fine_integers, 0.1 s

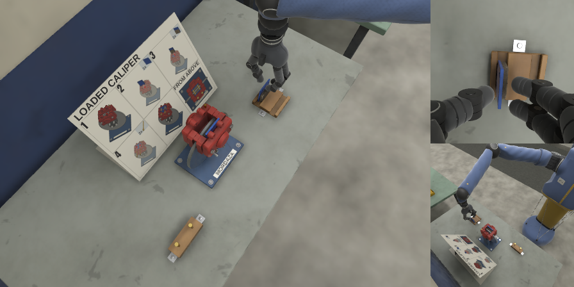R 907 -468 100, -8 0 -100, -99 -13 8, 19, tips 0 -21 177, 15 20 178, -15 20 178. Base. Camera 636 44 926, 27 -27 -92, -73 -68 -1
90657,-46785,9994,23214,-20322,-942,1864,0,-2110,17674,1517,2023,17794,-1517,1985,17813,0,0,0

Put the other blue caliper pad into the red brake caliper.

90807,-46916,8060,23209,-20319,-836,1782,0,-2076,17678,1517,1989,17828,-1517,1936,17815,-3,-5,-5
